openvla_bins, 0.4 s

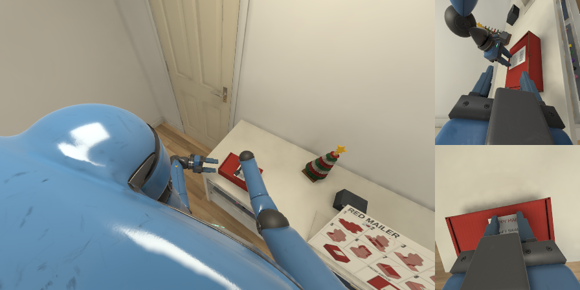R 196 128 928, 23 28 93, 81 47 -34, 40. L -15 121 837, 97 13 18, -21 80 57, 60. Base. Camera 913, 0 -60 -80

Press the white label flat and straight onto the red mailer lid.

131 114 98 129 124 130 128 128 128 128 128 128 128 163 128 128 128
